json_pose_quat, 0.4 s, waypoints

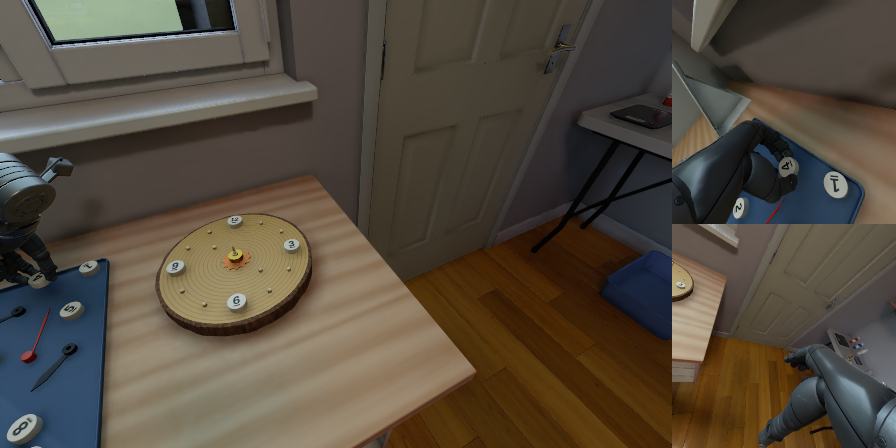R 300 -378 362, 0 0 -100, 100 0 0, 96, tips 15 -12 123, 21 106 124, 4 106 125, -13 107 122, -28 104 102. L 510 560 47, 0 -1 -100, 4 -100 1, 23, tips 15 -26 124, 24 -63 126, 6 -66 125, -10 -40 58, -21 -40 52. Base. Head 3 29. Camera 185 5 465, 76 4 -65, 5 -100 -1
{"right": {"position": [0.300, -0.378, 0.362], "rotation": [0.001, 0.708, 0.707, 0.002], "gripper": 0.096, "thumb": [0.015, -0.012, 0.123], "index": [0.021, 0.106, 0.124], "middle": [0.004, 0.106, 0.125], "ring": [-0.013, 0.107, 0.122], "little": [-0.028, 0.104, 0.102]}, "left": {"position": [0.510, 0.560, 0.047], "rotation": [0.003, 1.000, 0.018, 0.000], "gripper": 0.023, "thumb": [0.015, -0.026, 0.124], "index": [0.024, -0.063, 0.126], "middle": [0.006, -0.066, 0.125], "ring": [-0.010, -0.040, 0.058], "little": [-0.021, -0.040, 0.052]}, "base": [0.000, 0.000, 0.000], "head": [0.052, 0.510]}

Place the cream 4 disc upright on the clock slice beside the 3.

{"right": {"position": [0.299, -0.378, 0.362], "rotation": [0.000, 0.707, 0.707, -0.001]}, "left": {"position": [0.518, 0.477, 0.091], "rotation": [0.003, 0.968, -0.252, -0.001], "gripper": 0.009, "thumb": [0.017, -0.040, 0.120], "index": [0.022, -0.055, 0.124], "middle": [0.006, -0.061, 0.123], "ring": [-0.010, -0.041, 0.057], "little": [-0.022, -0.042, 0.051]}, "head": [0.053, 0.509]}
